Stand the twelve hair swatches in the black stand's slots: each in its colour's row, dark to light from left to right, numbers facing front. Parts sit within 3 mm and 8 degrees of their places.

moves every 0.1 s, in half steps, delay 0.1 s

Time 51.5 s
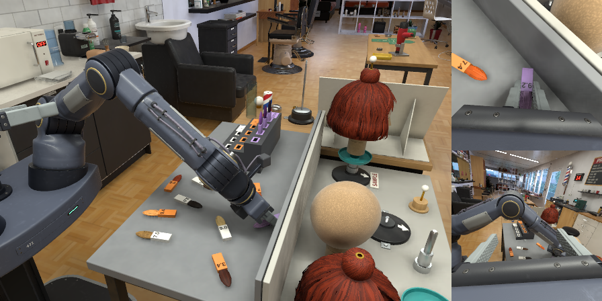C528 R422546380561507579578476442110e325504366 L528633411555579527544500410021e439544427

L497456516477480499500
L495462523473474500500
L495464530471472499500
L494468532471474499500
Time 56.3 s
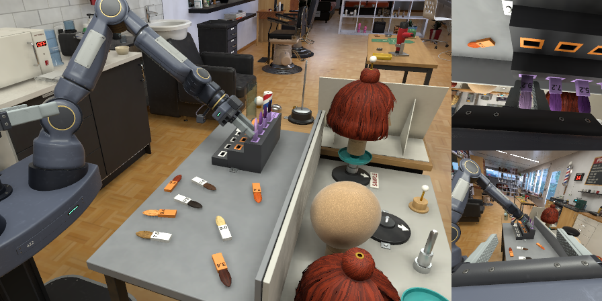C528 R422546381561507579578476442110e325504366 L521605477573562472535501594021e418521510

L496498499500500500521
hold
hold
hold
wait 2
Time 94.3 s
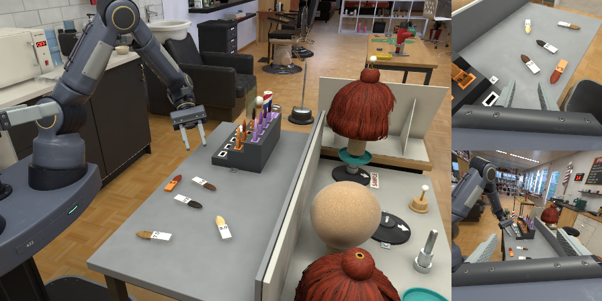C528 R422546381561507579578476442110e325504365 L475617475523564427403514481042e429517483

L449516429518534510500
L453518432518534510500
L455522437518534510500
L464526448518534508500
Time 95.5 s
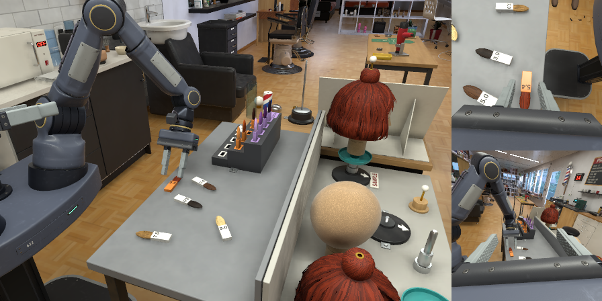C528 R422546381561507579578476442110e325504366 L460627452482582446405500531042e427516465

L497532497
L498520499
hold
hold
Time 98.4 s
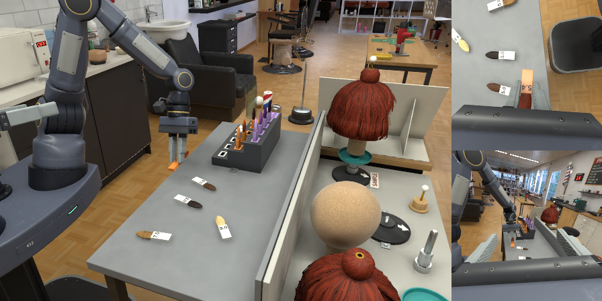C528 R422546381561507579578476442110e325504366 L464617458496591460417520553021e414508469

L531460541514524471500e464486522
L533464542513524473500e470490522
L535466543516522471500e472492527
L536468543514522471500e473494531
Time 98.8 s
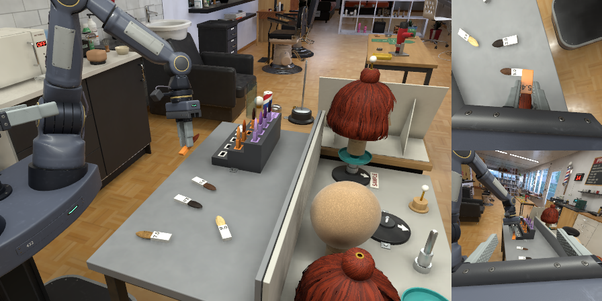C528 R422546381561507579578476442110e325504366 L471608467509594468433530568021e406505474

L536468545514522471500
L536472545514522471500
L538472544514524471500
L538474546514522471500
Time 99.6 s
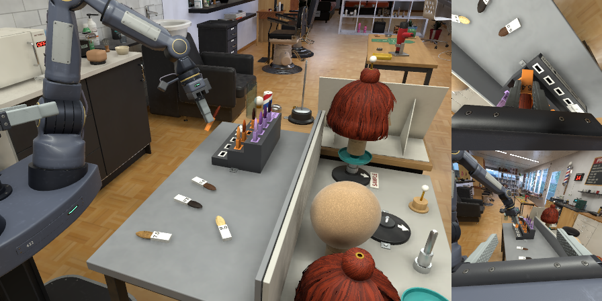C528 R422546381561507579578476442110e325504366 L488597486541589479475533591021e398505487

L542482545514524471500
L542486545514524471500
L544490546514524469500
L545494544514522469500
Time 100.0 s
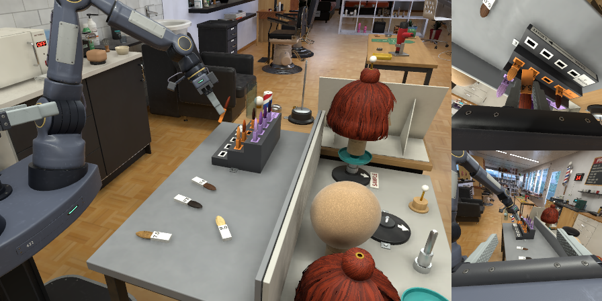C528 R422546381561507579578476442110e325504366 L498594496555581479498526596021e401506490

L545498544514524471500
L548504541514524471500
L548516534514524471500
L545526529514524469500
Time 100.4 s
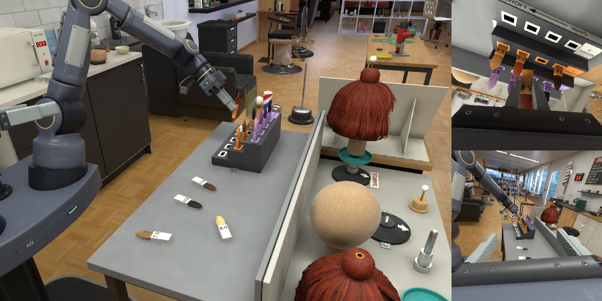C528 R422546381561507579578476442110e325504366 L508595505568570476519515597021e409509491

L538538519514522471500
L533546509512518475500e559536513
L525544502507512483500
L516536497
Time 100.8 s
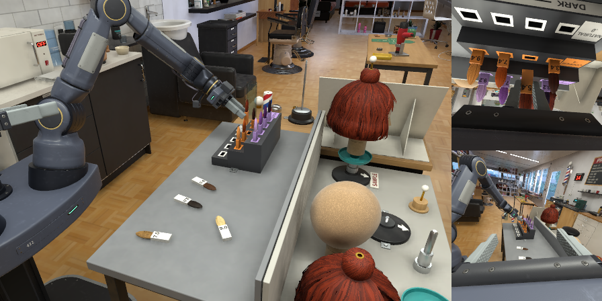C528 R422546381561507579578476442110e325504366 L517604508576559471534502594021e421516495

L505520497
hold
hold
hold
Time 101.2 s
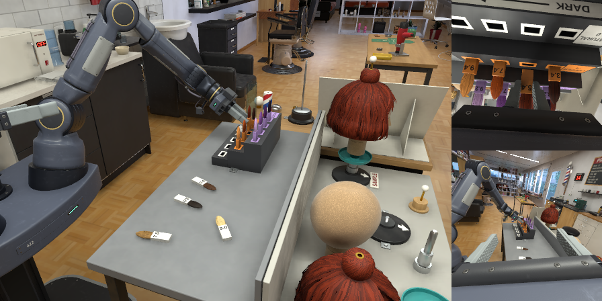C528 R422546381561507579578476442110e325504366 L518608508576557471535501593021e426519496

hold
hold
L499498497
L499496497
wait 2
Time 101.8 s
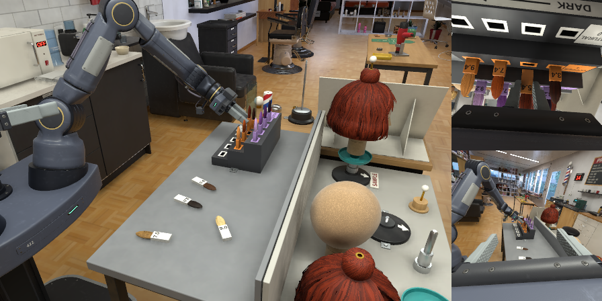C528 R422546381561507579578476442110e325504366 L518608508576558470536501593021e426519496

hold
L497506501502500501500
L496512501
L496520499502500501500
L498522499
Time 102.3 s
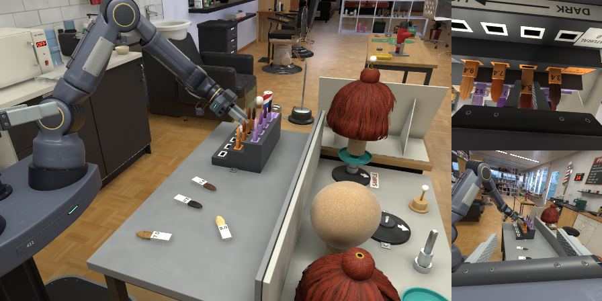C528 R422546381561507579578476442110e325504366 L518610508576558471536500593021e427520496

L497522501
L497520501
L497512501
hold
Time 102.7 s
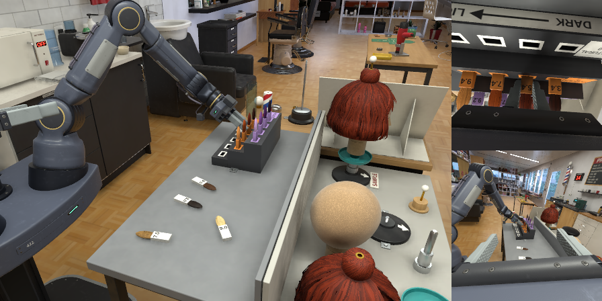C528 R422546381561507579578476442110e325504366 L518615508576558471536500593021e429522496

hold
L496498499499500502521
hold
hold
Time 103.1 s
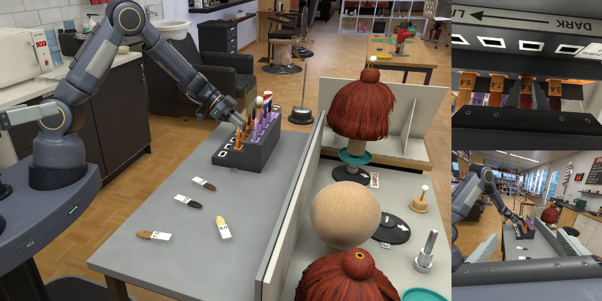C528 R422546381561507579578476442110e325504366 L518615508576559471536500593021e430522496

hold
hold
hold
L496494499
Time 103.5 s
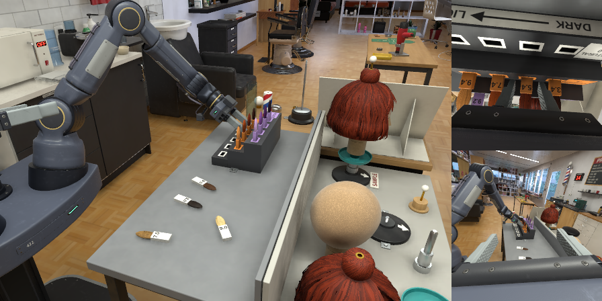C528 R422546381561507579578476442110e325504366 L518615508575559471536500593042e430522496

L488482498501498503500
L477470493502498507500
L469464471503498509500
L465468445503498509500
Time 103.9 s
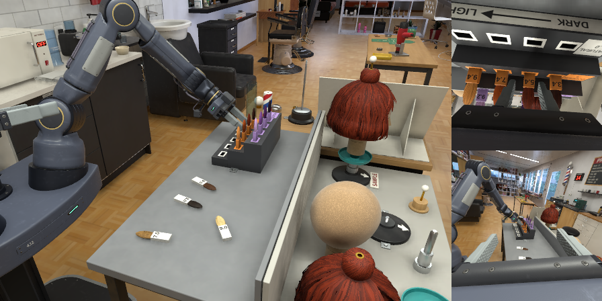C528 R422546381561507579578476442110e325504366 L515611507574562472535501594042e426519495

L464476423503496509500
L461484412503496509500
L461490407503498509500
L459496405501498509500
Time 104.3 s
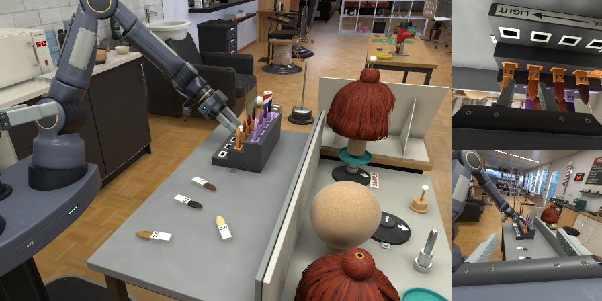C528 R422546381561507579578476442110e325504366 L508607490570567476532500595042e415511492

L457500404501498509500
L459502407503498509500
L461504407503498509500
L460506409501498509500
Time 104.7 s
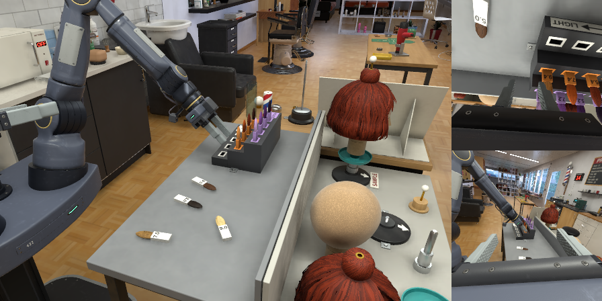C528 R422546381561507579578476442110e325504366 L499607470566572478530501595042e408508490

L457508411501498509500
L457510411503498509500
L457510406503498509500e483488398
L455510406502498507500e474494393
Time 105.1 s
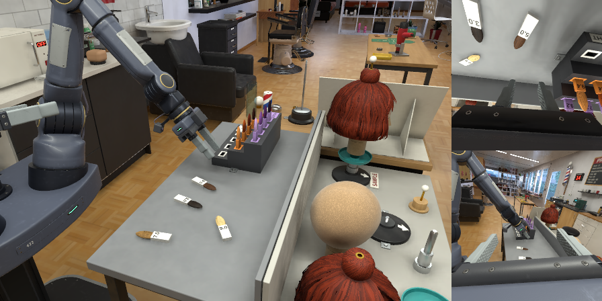C528 R422546381561507579578476442110e325504366 L491609451561577481529501596042e405505476

L452512407501498509500e464502377
L454512409501498509500e451512366
L453512411501498509500e442522368
L451516411501498509500e434534372
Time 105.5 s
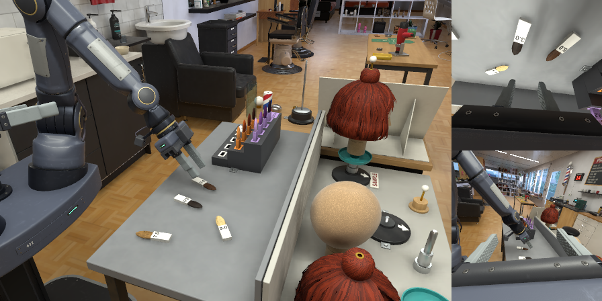C528 R422546381561507579578476442110e325504366 L481612432556581484527501596042e398505451

L450518413503498509500e429544382
L448522414503498509500e425552394
L445524415501498509500e426556409
L444528419501498509500e430558423
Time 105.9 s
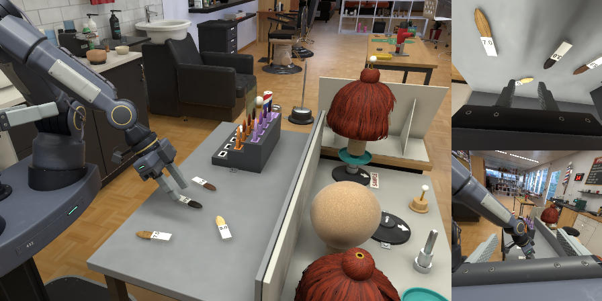C528 R422546380561507579578476442110e325504366 L471616413551585486525500597042e383514425

L448530433501498509500e443552442
L453534445503498509500e457544459
L462534462503498509500e476534471
L475532481501498509500e494522479
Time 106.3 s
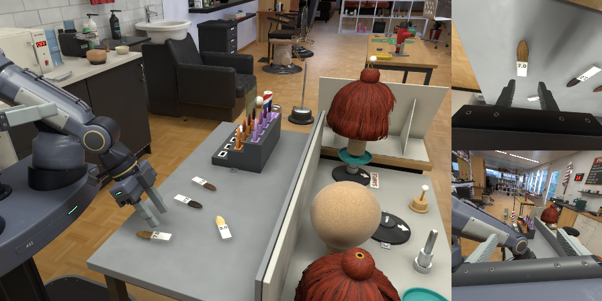C528 R422546380561507579578476442110e325504366 L460623399546588489523500597042e370526412

L487522494500498506500e504512489
hold
hold
hold
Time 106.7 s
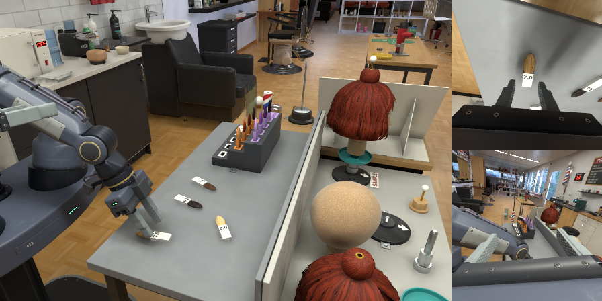C528 R422546380561507579578476442110e325504366 L458627397543590490522500598042e369530409

hold
hold
hold
L501500504
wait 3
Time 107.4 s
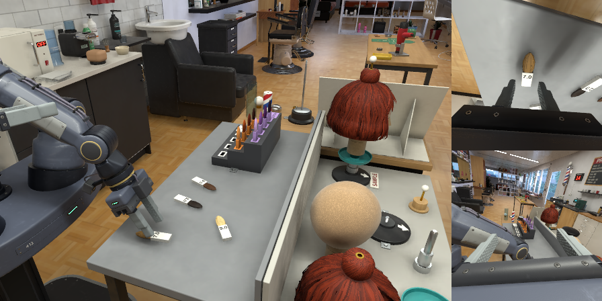C528 R422546380561507579578476442110e325504366 L458627397543590490522500598042e369529409

L501516503
L503532503
L503532503
L501520503
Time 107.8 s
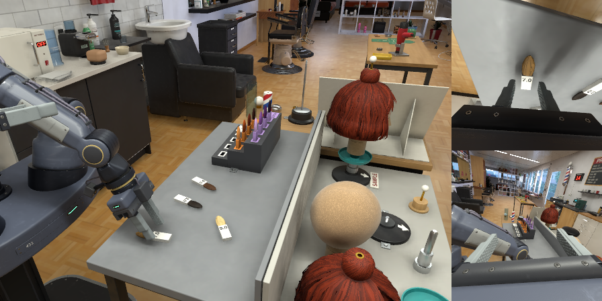C528 R422546380561507579578476442110e325504366 L459631397543590490522500597042e372530408

hold
L499502502
hold
L499498502500500500460
L499498502500500500460
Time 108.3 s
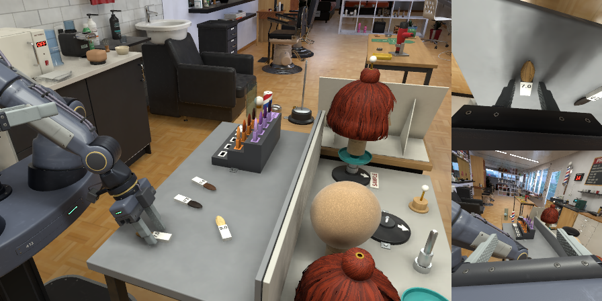C528 R422546380561507579578476442110e325504366 L459634398543590490522500598042e375530408

L499498502500500500460
hold
L499498502498500499468
hold
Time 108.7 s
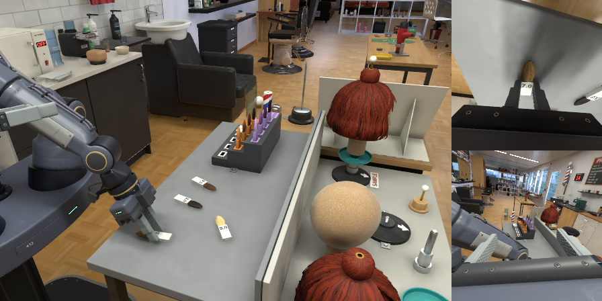C528 R422546380561507579578476442110e325504366 L459633398543590490522500597021e374530407

hold
hold
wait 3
L502482507495494503500
L504464514486486504500
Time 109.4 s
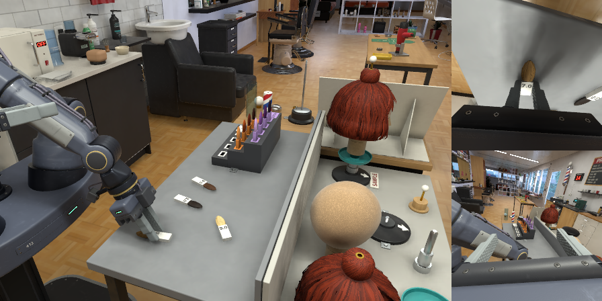C528 R422546380561507579578476442110e325504366 L459633398543590490522501598021e375529408

L508462528479478506500e514464534
L512466540474474508500e530458543
L514474547474472508500
L516476549472472508500
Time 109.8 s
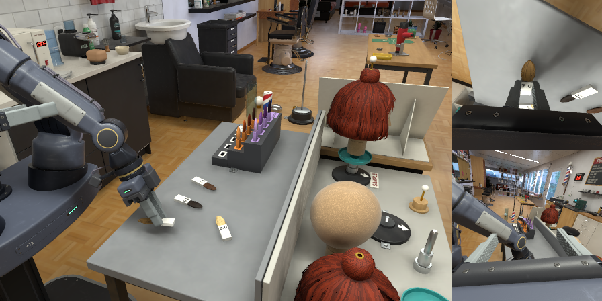C528 R422546380561507579578476442110e325504366 L461626404540590482505517598021e378523415

L516480549472472508500
L518484550472470508500
L518486550474470508500
L518484550474472508500e540474557
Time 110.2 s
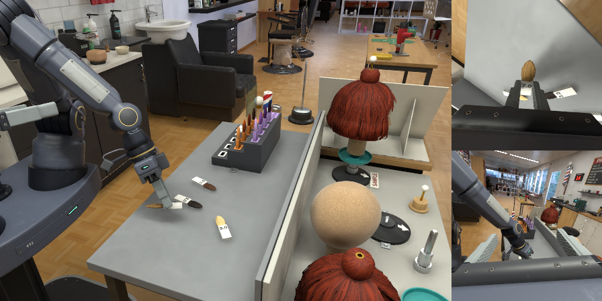C528 R422546380561507579578476442110e325504366 L465622414540588473483536592021e388513428

L517486552472472508500e537478556
L517486552472472508500e535482555
L517488552472472508500e531486552
L516488549474472508500e531490548
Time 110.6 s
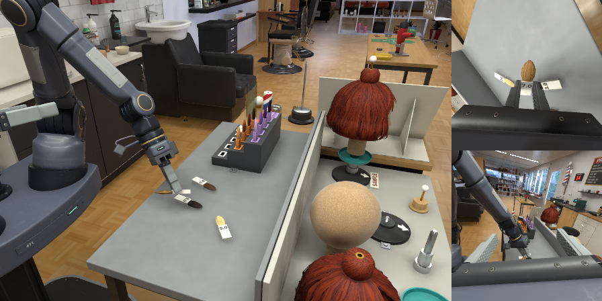C528 R422546381561507579578476442110e325504366 L469619424541584464463551577021e396508440

L517488552472472508500e529492547
L518488550472472508500
L517490552472470508500
L518490550474472508500
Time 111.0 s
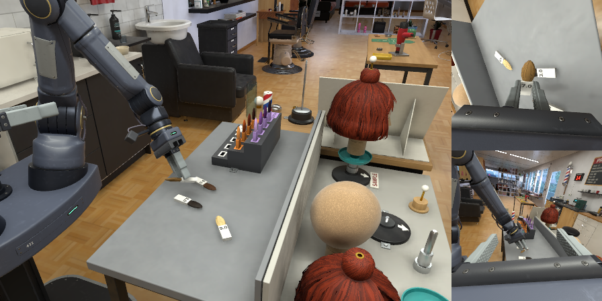C528 R422546381561507579578476442110e325504366 L473617435544578456445562556021e402507450

L517490552474472508500
L517490552472472508500
L517490552472472508500
L518492550474472508500
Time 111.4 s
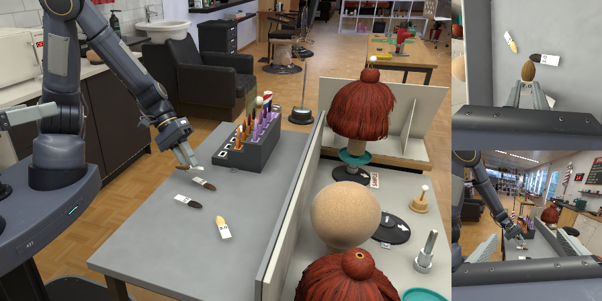C528 R422546381561507579578476442110e325504366 L477615446549572451432567530021e408507460

L518492550474472508500e525508521
L519492550472470508500
L518492550473472506500
L518492550475472507500
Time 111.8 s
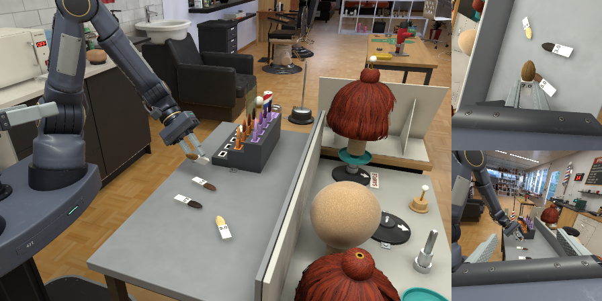C528 R422546381561507579578476442110e325504366 L481614456556565449424565501021e413508465

L517492552474472508500
L518494550472472508500
L519494550472472508500
L519494550472472508500
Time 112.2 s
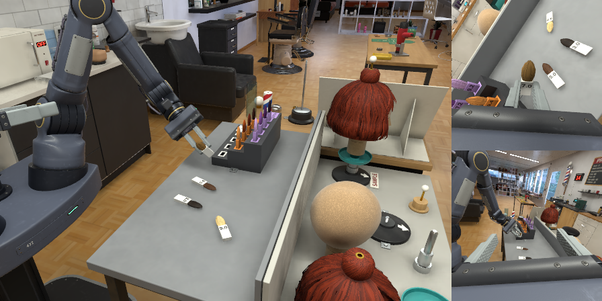C528 R422546381561507579578476442110e325504366 L485612467563558449424558473021e418510471

L517494552472470508500
L518496550474470508500e525514512
L519496550474472508500e526516511
L519496550472472508500
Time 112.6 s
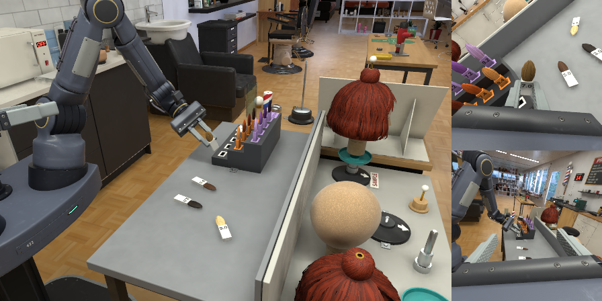C528 R422546381561507579578476442110e325504366 L489612478570553452429545446021e423513475

L519498552473472506500
L518498550475472507500
L520500549474472508500
L520502549472472508500
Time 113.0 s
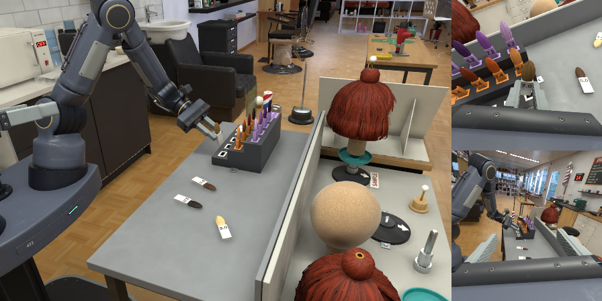C528 R422546381561507579578476442110e325504366 L494612489577548457440529425021e428516479

L522506549472470508500
L521510545474472508500
L519518531477472507500e528524503
L517524520477476505500
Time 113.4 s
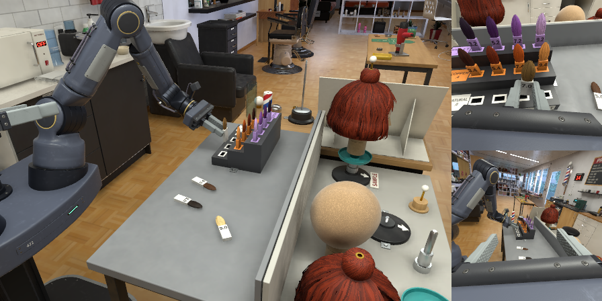C528 R422546381561507579578476442110e325504366 L499614498582545464456508410021e432520482

L508516507486486504500
L501504503
hold
hold
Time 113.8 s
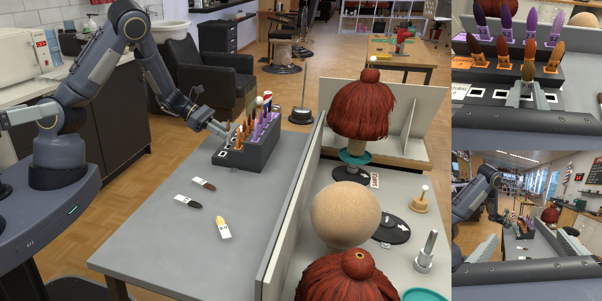C528 R422546381561507579578476442110e325504366 L501617500584544468464500407021e436523482

hold
hold
hold
L497496497
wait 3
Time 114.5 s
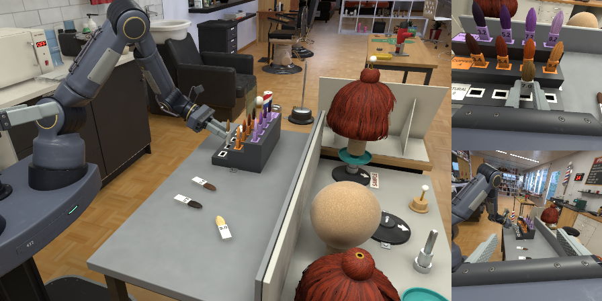C528 R422546381561507579578476442110e325504366 L501616500584544468464500407021e436523482

L498506499
L498514499500498500500
L498520499
L498522499
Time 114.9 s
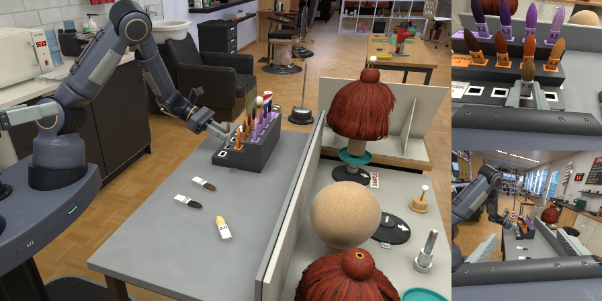C528 R422546381561507579578476442110e325504366 L501619500584544469465500406021e437524482

L498522499
L498520499
L498510499
hold
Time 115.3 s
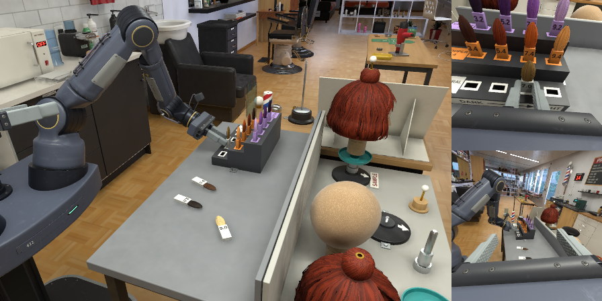C528 R422546381561507579578476442110e325504366 L501623499584544469465500406021e441528483

hold
L496498499500500500521
hold
hold
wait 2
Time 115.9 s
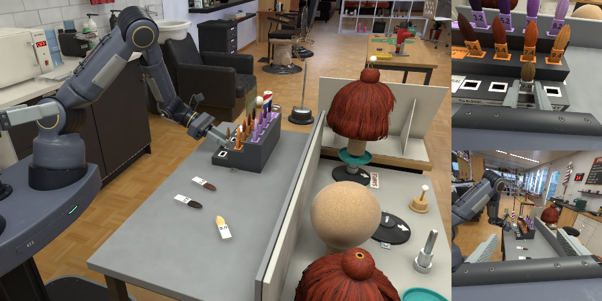C528 R422546381561507579578476442110e325504366 L501623499584544469465500406033e441528483

hold
L496496501501500503500
L484488503503502509500
L468478502507502517500
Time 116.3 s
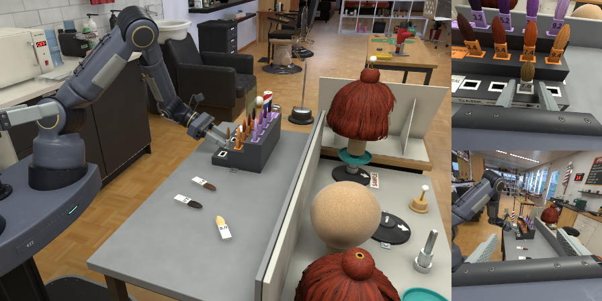C528 R422546381561507579578476442110e325504366 L500623499584545469465500406042e441528483

L455474490513502525500e435440473
L449474469517504533500e417432465
L454480454518504535500e412436465
L461488445517504537500e419448465
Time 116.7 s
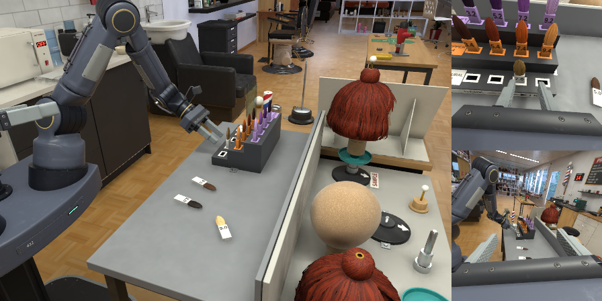C528 R422546381561507579578476442110e325504366 L492619497574561471463501407042e428516478

L467494439517504537500e436466456
L470496436518504535500e454478435
L475496435517504533500e477496402
L475498433518504535500
